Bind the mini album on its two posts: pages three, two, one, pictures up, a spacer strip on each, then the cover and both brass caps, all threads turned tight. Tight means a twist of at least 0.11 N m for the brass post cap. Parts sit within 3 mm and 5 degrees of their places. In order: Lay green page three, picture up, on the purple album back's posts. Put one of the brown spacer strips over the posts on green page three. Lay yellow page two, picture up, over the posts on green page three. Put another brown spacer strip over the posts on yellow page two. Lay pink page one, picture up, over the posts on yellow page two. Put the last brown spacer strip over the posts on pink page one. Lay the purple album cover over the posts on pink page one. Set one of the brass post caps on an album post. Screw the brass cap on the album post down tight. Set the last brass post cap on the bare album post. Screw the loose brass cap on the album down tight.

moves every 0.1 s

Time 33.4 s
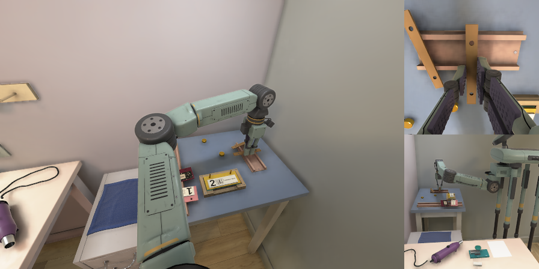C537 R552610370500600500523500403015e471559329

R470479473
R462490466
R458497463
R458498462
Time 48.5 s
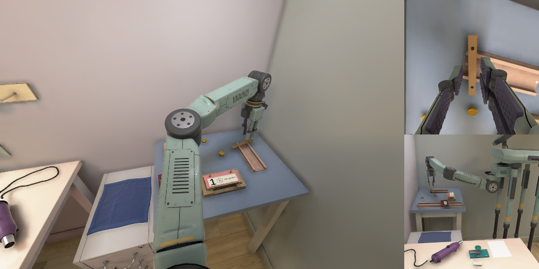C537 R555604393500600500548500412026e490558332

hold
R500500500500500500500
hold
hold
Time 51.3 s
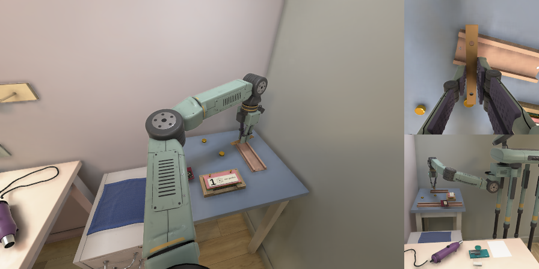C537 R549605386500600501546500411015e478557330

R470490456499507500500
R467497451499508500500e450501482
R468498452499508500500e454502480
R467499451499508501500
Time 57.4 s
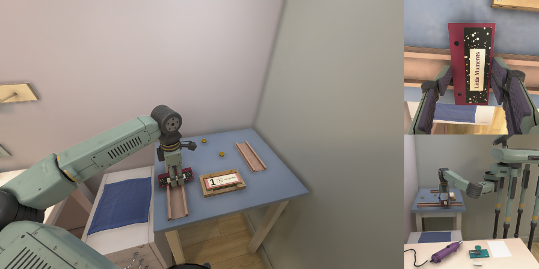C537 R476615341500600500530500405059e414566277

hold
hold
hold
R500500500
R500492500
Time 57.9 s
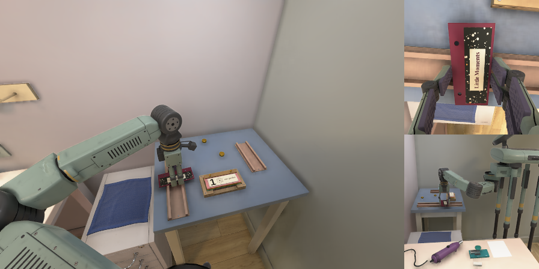C537 R476615341500600500530500405058e414566277

R502483500
R512473499
R525470497500501500500
R540478496500502500500
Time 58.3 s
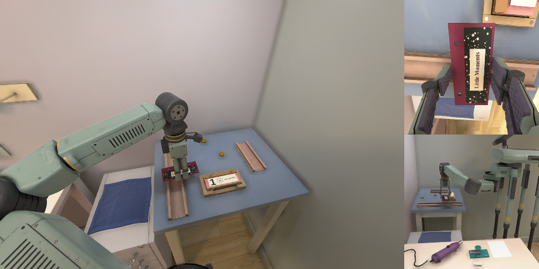C537 R483604340500600501529501404058e416560280

R550490495499503500500
R556497494499503500500
R557498493500503500500
R553498494501503499500
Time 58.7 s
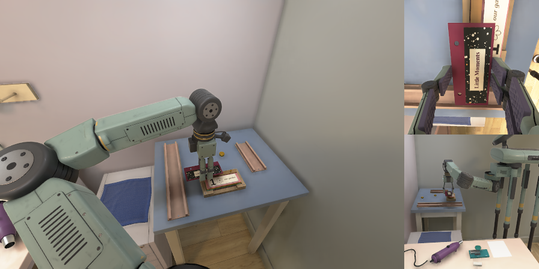C537 R505602338499600500525500403058e425554294

R549498494500503499500
R538501496
R526505497
R513509499
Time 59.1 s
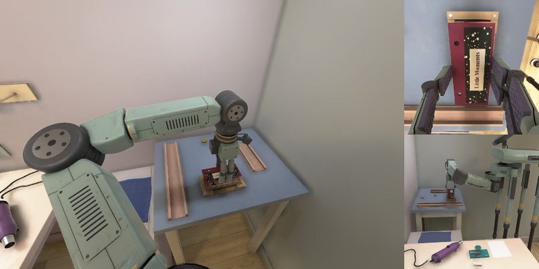C537 R519603336499600500523500403058e435551304

R505510500500501499500
R501507500
hold
hold
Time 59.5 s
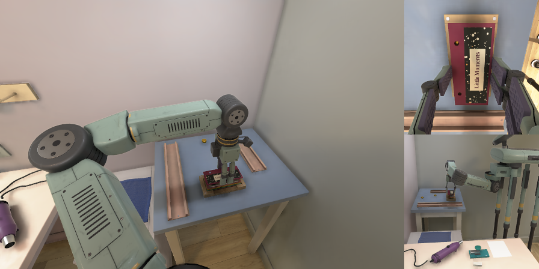C537 R520606336500600500522500403058e436552305

R500502500
R500504500
R500506500
R500507500
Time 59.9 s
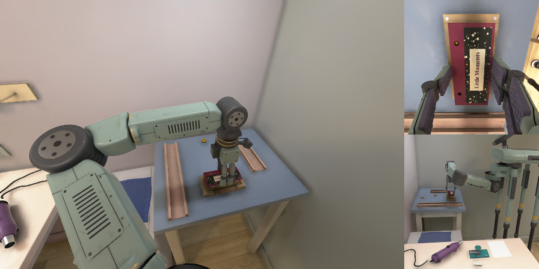C537 R520607336500600500522500403058e435552305

R500507500
R500506500
hold
R500502500
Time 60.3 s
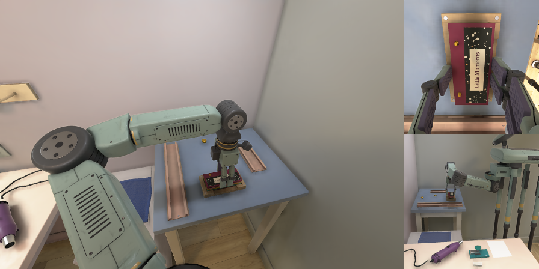C537 R520609336500600500522500403058e435554306

hold
R500502500
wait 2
R500500500500500500510
R500500500500500500507
hold
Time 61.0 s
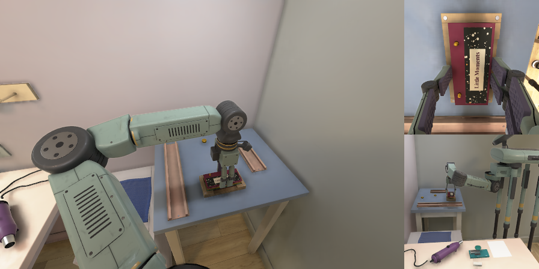C537 R520610336500600500522500403058e435554306

hold
hold
hold
hold
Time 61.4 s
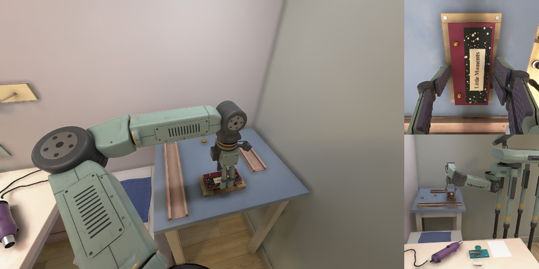C537 R520610336500600500522500403065e435554306

hold
R500499500
R500492501500499500500
R500484504500496500471
R502484517500481500500
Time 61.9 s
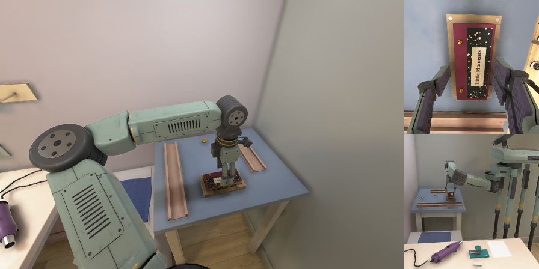C537 R520606337500600500527500404062e436552305

R503490531500464500500
R504496542500452501500e518489511
R504500545500448501500e518502517
R504502548500445500500e520504519
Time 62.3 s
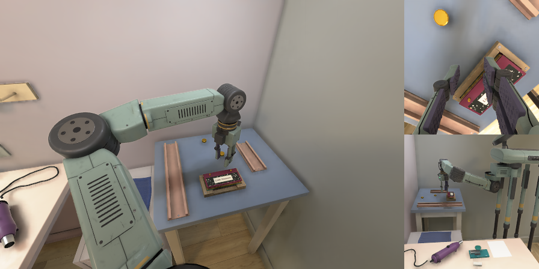C537 R522604354500600499582500442036e442548310

R504503546501446500500e520498515
R503503545501448500500e522494513
R503502541501452500500e519506516
R502502532501463500500e515511515
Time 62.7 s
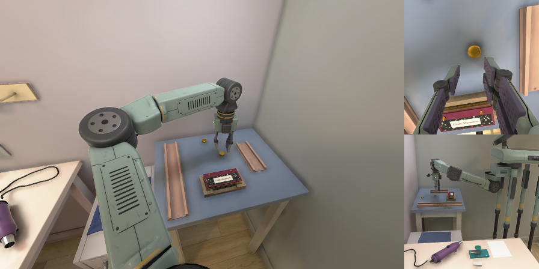C537 R523605372500600499600500509036e451549316

R502502521501475500500
R501501510501487501500
hold
R500500500
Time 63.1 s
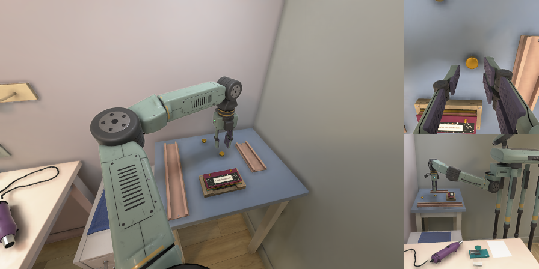C537 R524605376500600500597501526036e454550319

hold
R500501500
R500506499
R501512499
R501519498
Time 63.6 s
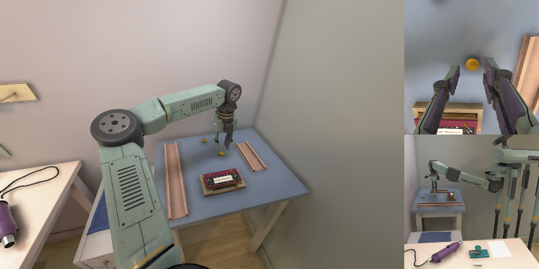C537 R524608376500600500597500525036e454551319

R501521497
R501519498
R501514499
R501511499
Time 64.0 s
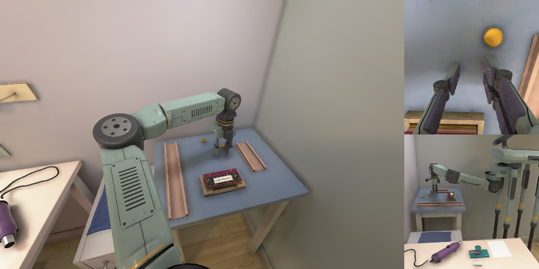C537 R525615375500600500597501525036e453554320

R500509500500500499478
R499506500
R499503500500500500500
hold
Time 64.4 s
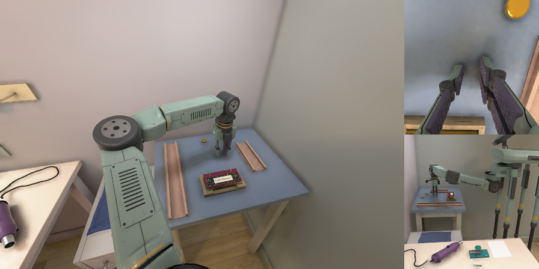C537 R524618375500600500597500525020e452555320

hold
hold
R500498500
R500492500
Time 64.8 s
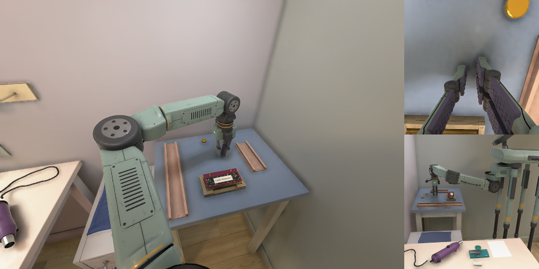C537 R524617375500600500597500525014e452555320

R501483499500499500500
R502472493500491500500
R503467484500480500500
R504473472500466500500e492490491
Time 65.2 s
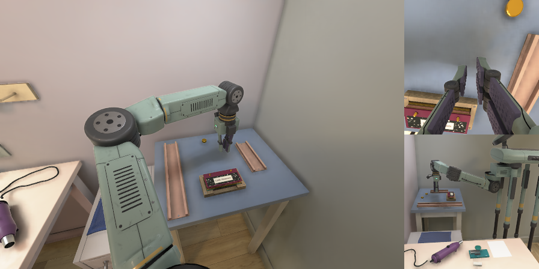C537 R525606370500600500590500543014e452549318

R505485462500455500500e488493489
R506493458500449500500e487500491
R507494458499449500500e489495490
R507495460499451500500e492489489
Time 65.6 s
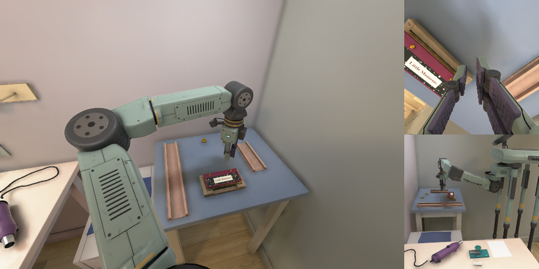C537 R528602354500600501541499591014e447547313

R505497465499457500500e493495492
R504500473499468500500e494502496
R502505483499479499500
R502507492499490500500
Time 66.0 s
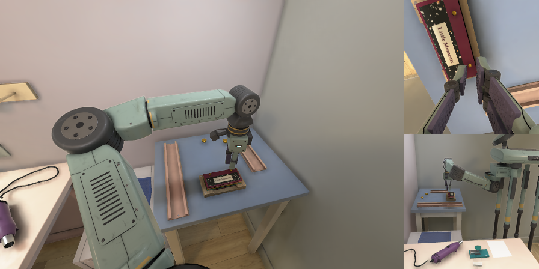C537 R529602344500600500502500600014e445546311

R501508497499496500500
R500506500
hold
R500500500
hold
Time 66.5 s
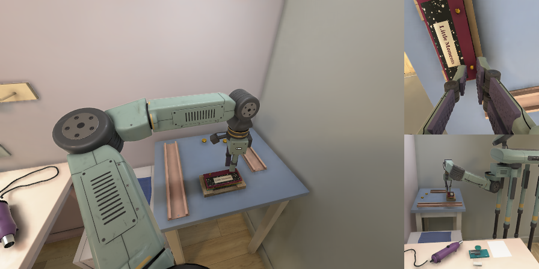C537 R529604343500600500500500600014e445546311

R500500501500500500522
R500500509500499500500
R500500520500498500500
R500501534500496500500
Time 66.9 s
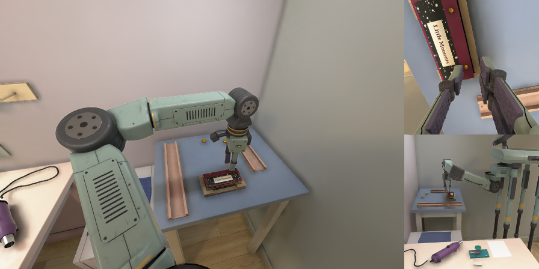C537 R529604347500600500498500600029e446546312

R500501544501494500500
R500500551501493500500
R500500555501493500500e522508518
R500500558500493500500e526510520
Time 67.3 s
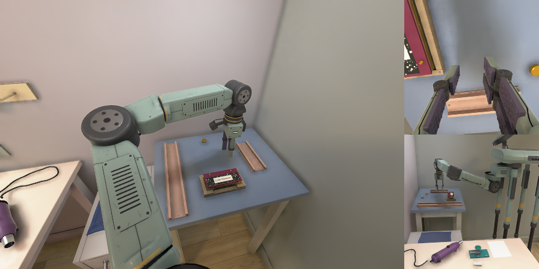C537 R529604367500600500489500599036e454548318

R500501557500493500500e528510519
R500501555501493500500
R500501550502494500500
R500500539502495500500
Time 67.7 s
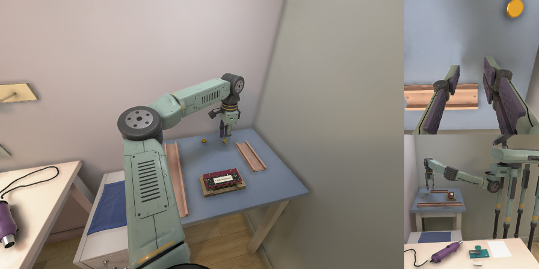C537 R529605387500600499481501598036e466552326

R500500526501497500500
R500500513
hold
hold
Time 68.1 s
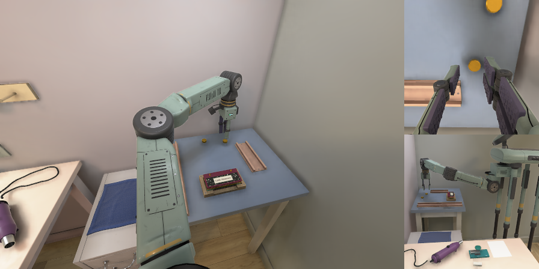C537 R529605396500600499477501597036e471554328

hold
R502505502
R503512503
R504519504
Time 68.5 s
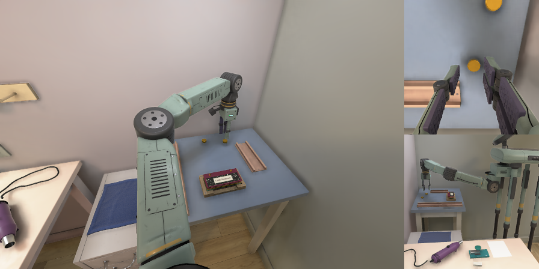C537 R530606397500600500477500597036e472555328

R505522504
R504519503
R503514502
R501511501
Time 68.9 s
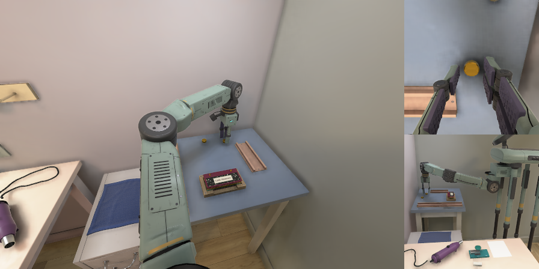C537 R531615398500600500477500597036e473558330

R500510500
R499506500
hold
hold
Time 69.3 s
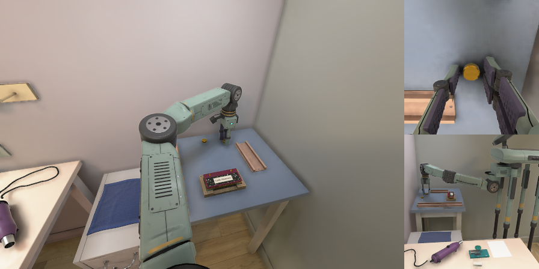C537 R531618398500600500477500597036e472560330

R500500500500500500478
hold
R500500500
hold
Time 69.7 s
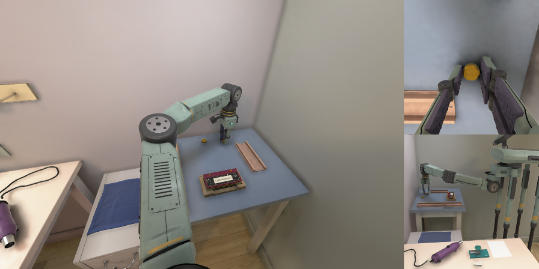C537 R531618398500600500477500597024e472560330

hold
hold
hold
hold
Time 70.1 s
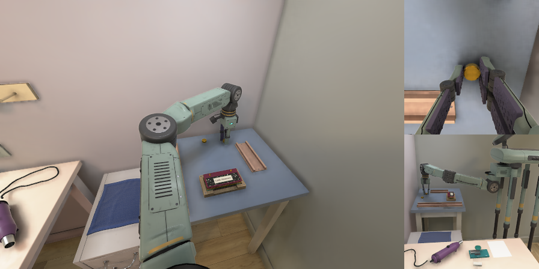C537 R531618398500600500477500597023e472560330

R500495500
R500487499
R503479491
R506475476
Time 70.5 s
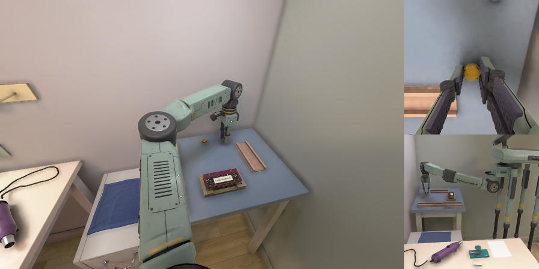C537 R531614398500600500477500597023e472557329

R507476461
R506480452500502500500
R502486448499504500500
R497491445499506500500e471490483
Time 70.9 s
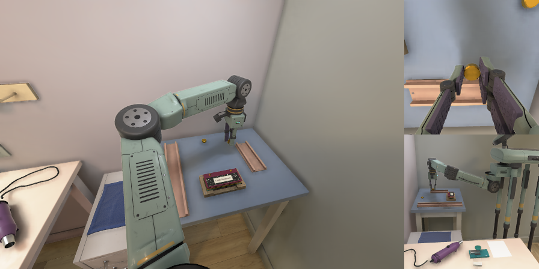C537 R534605379500600501480499598023e463550323

R494493444499508500500e469493481
R492495445499509500500e471494481
R493495447498508500500
R493495450498508500500
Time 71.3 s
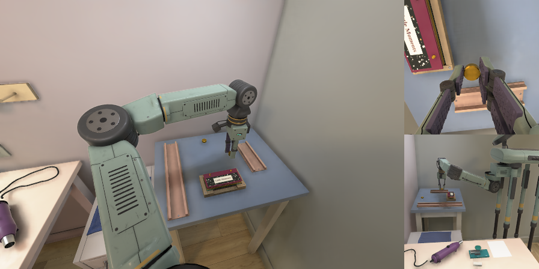C537 R531603360500600501490499599023e451546315

R494498458499507500500
R496502471499504500500
R498505484499502500500
R500508493
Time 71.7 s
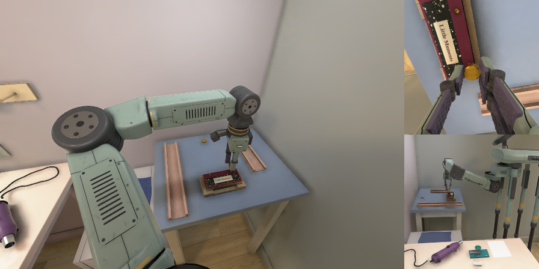C537 R529603344500600501498499600023e445545310

R500508498
hold
hold
hold
R500501500
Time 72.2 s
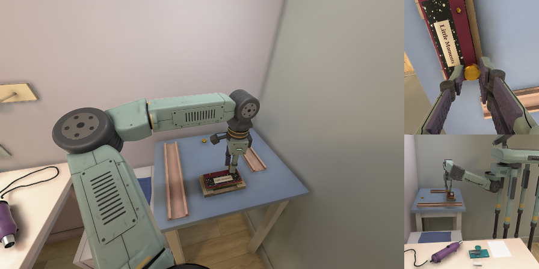C537 R529605344500600500498500600023e445546311

R499502500
R499504500
R499505500
R500505500
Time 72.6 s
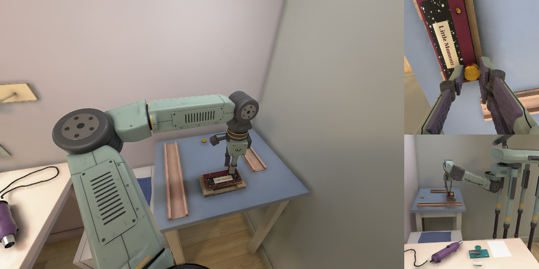C537 R529606344500600500498500600023e445546311

R500505500
hold
hold
hold
R499501500500504500500
